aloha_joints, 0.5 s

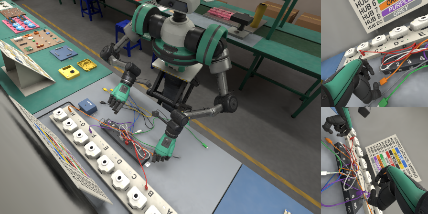R joints 46 33 -59 123 1 -77 32, 506 -39 142, 49 -20 -85, 79 51 34, 12, tips 17 28 107, 17 67 108, 6 43 75, -10 40 66, -22 39 60. L joints 21 36 -19 108 25 -74 39, 532 230 39, 2 -14 -99, -99 -16 0, 13, tips 18 -27 107, 17 -67 108, 7 -44 74, -10 -40 66, -21 -39 59. Torso joints 274. Base. Camera 860 415 796, -58 -34 -74, -56 83 6
[0.373, 0.635, -0.340, 1.889, 0.442, -1.289, 0.685, 0.13, 0.018, -0.027, 0.107, 0.017, -0.067, 0.108, 0.007, -0.044, 0.074, -0.010, -0.040, 0.066, -0.021, -0.039, 0.059, 0.798, 0.580, -1.032, 2.154, 0.019, -1.348, 0.561, 0.13, 0.017, 0.028, 0.107, 0.017, 0.067, 0.108, 0.006, 0.043, 0.075, -0.010, 0.040, 0.066, -0.022, 0.039, 0.060, 0.274, 0.000, 0.000, 0.000]

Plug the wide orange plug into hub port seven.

[0.374, 0.635, -0.340, 1.889, 0.442, -1.289, 0.685, 0.13, 0.018, -0.027, 0.107, 0.017, -0.066, 0.108, 0.007, -0.044, 0.074, -0.010, -0.040, 0.066, -0.021, -0.039, 0.059, 0.902, 0.609, -1.195, 2.206, 0.008, -1.153, 0.286, 0.13, 0.018, 0.027, 0.107, 0.017, 0.067, 0.108, 0.006, 0.043, 0.075, -0.010, 0.040, 0.066, -0.021, 0.039, 0.060, 0.274, 0.000, 0.000, 0.000]
